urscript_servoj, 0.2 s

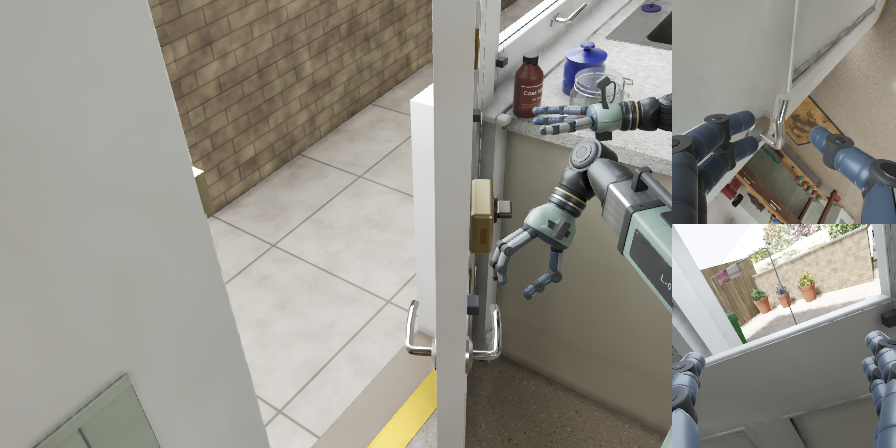R joints 40 86 7 88 -71 15, 600 -313 1067, 85 52 -7, 48 -82 -32, 126, tips 0 -75 146, 12 74 147, -12 74 147. L joints -39 93 48 -43 -109 71, 469 40 964, 17 68 -71, -71 -41 -57, 43, tips 0 30 145, 12 -31 146, -12 -29 146. Torso joints 608. Camera 108 845 1791, 55 -57 -62, -77 -63 -10
servoj([0.6896, 1.5004, 0.007, 1.5311, -1.2394, 0.2681]) # right
rq_move(0) # right
set_thumb([0.000, -0.075, 0.146]) # right
set_index([0.012, 0.074, 0.147]) # right
set_middle([-0.012, 0.074, 0.147]) # right
servoj([-0.6867, 1.6195, 0.048, -0.7500, -1.9028, 1.2384]) # left
rq_move(169) # left
set_thumb([0.000, 0.030, 0.145]) # left
set_index([0.012, -0.031, 0.146]) # left
set_middle([-0.012, -0.029, 0.146]) # left
set_torso([0.608])

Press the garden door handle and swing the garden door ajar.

servoj([-0.7581, 1.6976, 0.060, -0.7318, -1.9372, 1.2461]) # left
rq_move(147) # left
set_thumb([0.000, 0.036, 0.145]) # left
set_index([0.012, -0.036, 0.146]) # left
set_middle([-0.012, -0.035, 0.146]) # left
